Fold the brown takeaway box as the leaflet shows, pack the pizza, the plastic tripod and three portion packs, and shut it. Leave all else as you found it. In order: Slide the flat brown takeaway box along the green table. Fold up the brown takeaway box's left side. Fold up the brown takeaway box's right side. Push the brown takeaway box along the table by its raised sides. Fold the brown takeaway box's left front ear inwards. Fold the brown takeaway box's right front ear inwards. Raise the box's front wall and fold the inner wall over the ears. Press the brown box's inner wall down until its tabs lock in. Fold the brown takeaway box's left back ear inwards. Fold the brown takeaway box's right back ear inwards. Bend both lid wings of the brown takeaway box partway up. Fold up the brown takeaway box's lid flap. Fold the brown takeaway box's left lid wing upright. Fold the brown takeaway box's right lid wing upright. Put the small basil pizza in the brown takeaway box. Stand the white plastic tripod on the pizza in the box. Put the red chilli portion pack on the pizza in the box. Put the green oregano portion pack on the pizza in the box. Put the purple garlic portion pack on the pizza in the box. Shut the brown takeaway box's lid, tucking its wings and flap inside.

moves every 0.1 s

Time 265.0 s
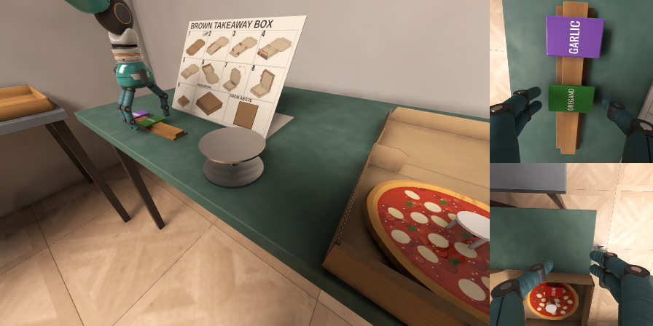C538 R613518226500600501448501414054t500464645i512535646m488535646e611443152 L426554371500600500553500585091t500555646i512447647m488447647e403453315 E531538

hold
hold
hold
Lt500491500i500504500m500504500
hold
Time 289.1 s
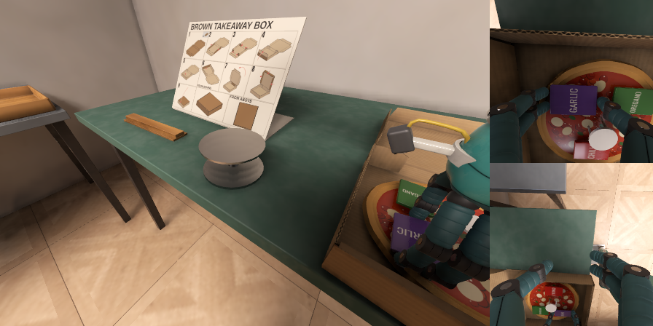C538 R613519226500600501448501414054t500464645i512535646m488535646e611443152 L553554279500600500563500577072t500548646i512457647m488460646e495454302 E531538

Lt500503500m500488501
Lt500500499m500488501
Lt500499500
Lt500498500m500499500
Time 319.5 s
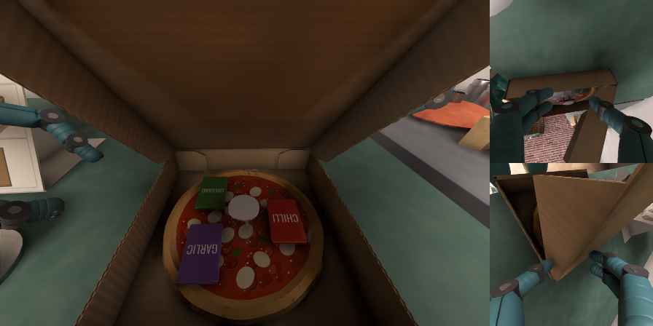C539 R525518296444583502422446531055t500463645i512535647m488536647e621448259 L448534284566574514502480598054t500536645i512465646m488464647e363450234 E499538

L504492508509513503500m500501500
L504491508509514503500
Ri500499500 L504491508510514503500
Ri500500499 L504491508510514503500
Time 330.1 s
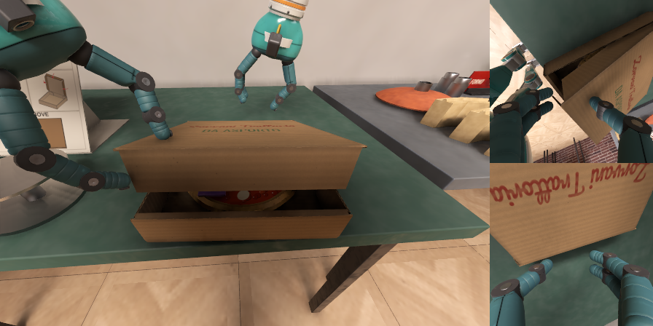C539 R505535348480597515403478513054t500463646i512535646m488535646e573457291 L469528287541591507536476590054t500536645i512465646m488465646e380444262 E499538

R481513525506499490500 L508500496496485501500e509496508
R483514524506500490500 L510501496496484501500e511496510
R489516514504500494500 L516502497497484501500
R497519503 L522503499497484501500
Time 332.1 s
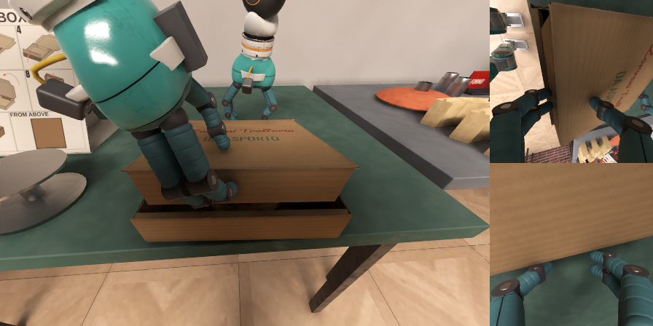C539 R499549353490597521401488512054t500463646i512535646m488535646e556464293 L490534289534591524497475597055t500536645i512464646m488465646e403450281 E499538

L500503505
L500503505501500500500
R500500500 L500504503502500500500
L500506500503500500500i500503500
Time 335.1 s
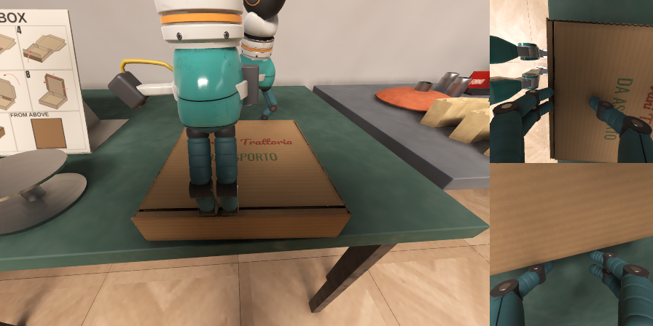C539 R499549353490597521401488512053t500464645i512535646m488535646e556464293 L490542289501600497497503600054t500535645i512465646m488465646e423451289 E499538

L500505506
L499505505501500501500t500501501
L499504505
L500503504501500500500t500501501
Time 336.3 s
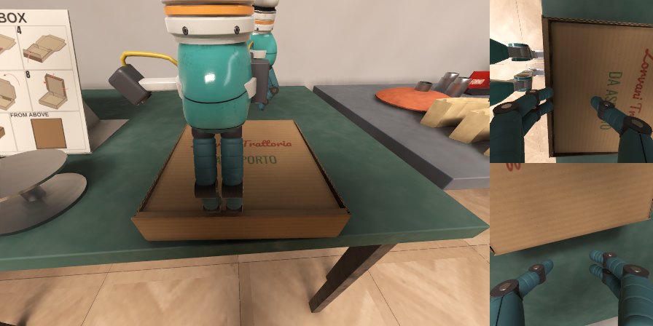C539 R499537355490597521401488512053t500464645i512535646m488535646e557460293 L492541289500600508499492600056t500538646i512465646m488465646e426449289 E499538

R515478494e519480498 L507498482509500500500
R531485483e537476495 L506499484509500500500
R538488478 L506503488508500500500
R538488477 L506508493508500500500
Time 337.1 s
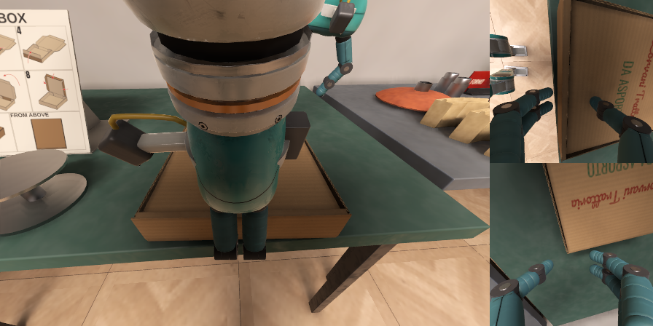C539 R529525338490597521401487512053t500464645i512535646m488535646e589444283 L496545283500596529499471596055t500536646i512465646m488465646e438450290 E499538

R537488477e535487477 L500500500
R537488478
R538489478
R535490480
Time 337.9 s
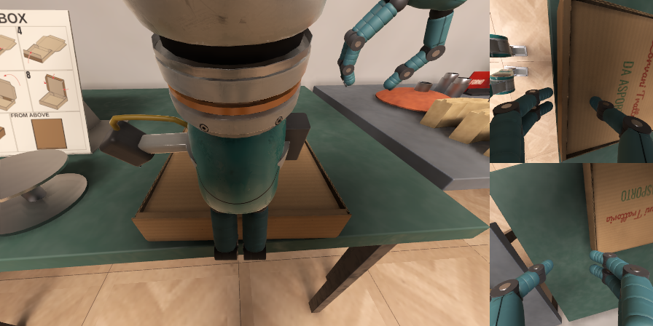C539 R550519326490597521401488512053t500464645i512535646m488535646e610439267 L496545283500596529499471596055t500536646i512465646m488465646e438450290 E499538

hold
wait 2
R500499500
hold
hold
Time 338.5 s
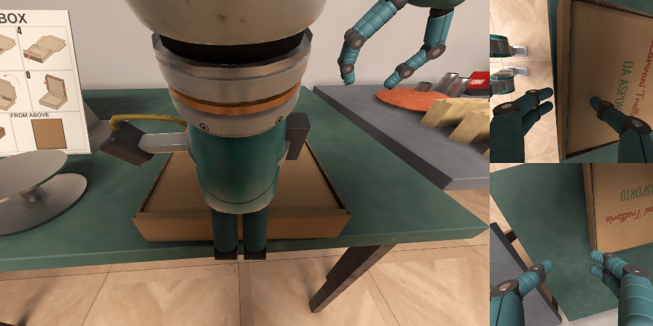C539 R549518326490597521401488512053t500464645i512535646m488535646e610438268 L496545283500596529499471596055t500536646i512465646m488465646e438450290 E499538

hold
L500500503
L500500507
L500500508
L500500509e499496500
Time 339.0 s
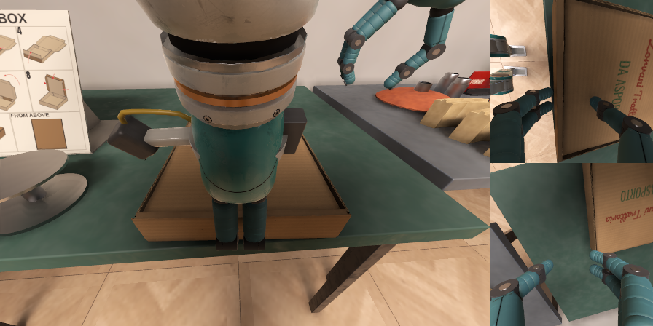C539 R549518326490597521401488512053t500464645i512535646m488535646e610438268 L496545285500596529499471596055t500536646i512465646m488465646e437450290 E499538

L500500515
L499500522
L499499525i500501500
L500500522m500501500
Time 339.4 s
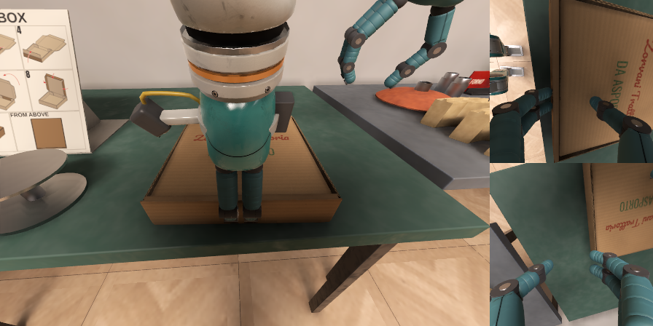C539 R549518326490597521401488512053t500464645i512535646m488535646e610438268 L496544293500596529499471596056t500536646i512464647m488464646e435449290 E499538

L500500514
Li500502500
Lm500502500
hold
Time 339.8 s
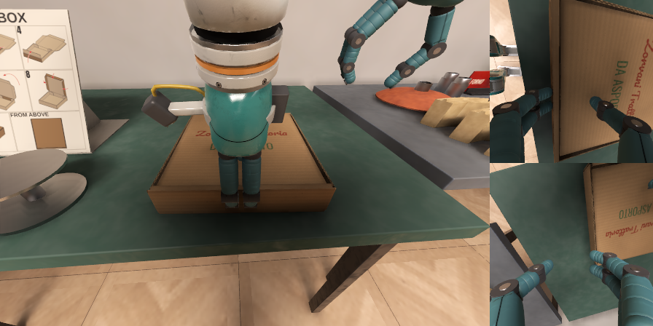C539 R550518326490597521401488512053t500464645i512535646m488535646e610438268 L496544297500596529499471596055t500536646i512464647m488464647e434449290 E499538

L500498500i500502500
L500489498
L500479496i500502500e499482496
L500475495i500501500
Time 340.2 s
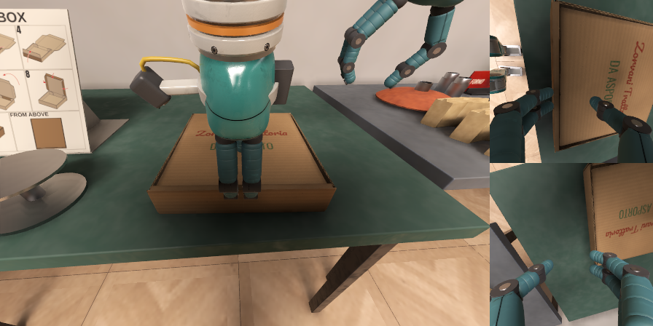C539 R549518326490597521401488512053t500464645i512535646m488535646e610438268 L496538296500596529499471596054t500536646i512466647m488465647e433445289 E499538

L497476496i500499500m500499500
L481482500i500499500
L464487503
L455489505e455488485
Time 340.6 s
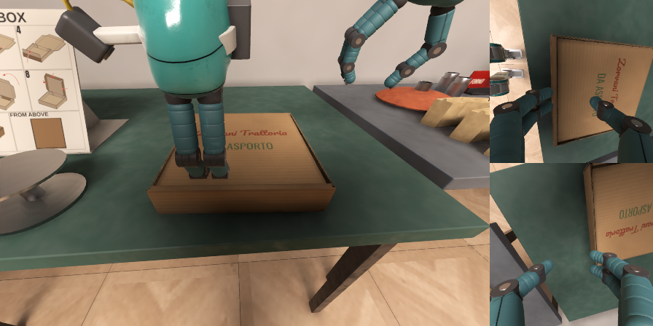C539 R549518326490597521401488512053t500464645i512535646m488535646e610438268 L485531296500596529499471596055t500536646i512465647m488465647e423439286 E499538

L454490505e455488481
L455490505e455489478
L455491505500500501500
L455490505
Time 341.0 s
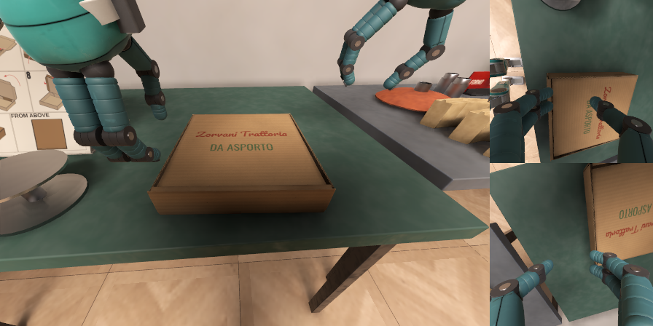C539 R550519326490597521401488512053t500464645i512535646m488535646e610438268 L465527298500596529499471596055t500536646i512465647m488465647e403435276 E499538

R500500500 L454489505
L454489505
L455490505e463497464
L455490506e468497463
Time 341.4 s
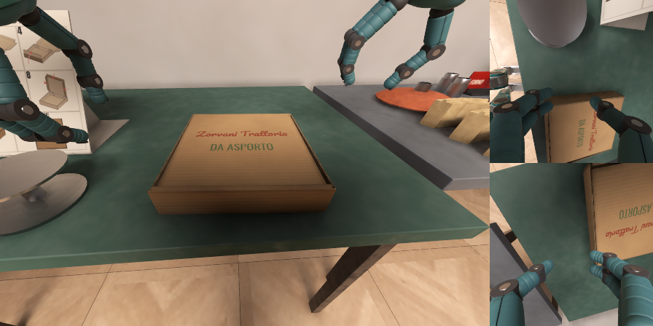C539 R550519326490597521401488512053t500464645i512535646m488535646e610438268 L447522300500596529499471596055t500536646i512465647m488465647e384434261 E499538

L459490505e471500464
L475494503
L491498501
hold
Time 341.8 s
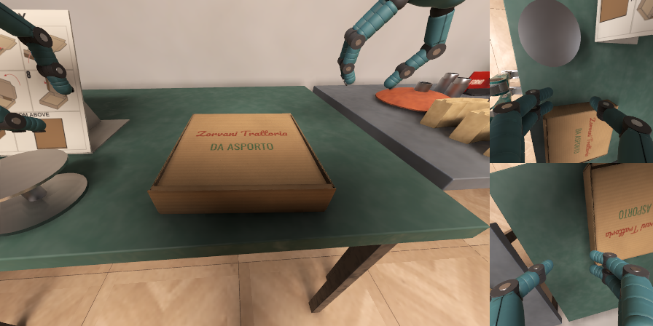C539 R550518326490597521401488512053t500464645i512535646m488535646e610438268 L436520301500596529499471596055t500536646i512465647m488465647e376434251 E499538

hold
hold
hold
hold
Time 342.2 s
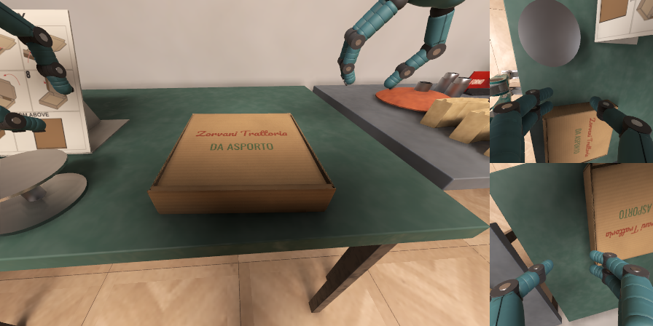C539 R550518326490597521401488512053t500464645i512535646m488535646e610438268 L436520301500596529499471596055t500536646i512465647m488465647e377434251 E499538

hold
hold
hold
hold
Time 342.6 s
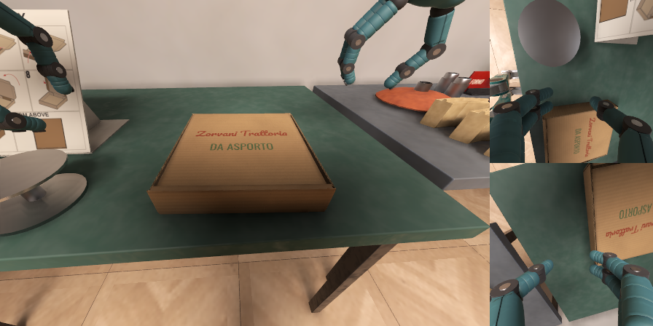C539 R550518326490597521401488512053t500464645i512535646m488535646e610438268 L436520301499596529499471596055t500536646i512465647m488465647e376434251 E499538

done
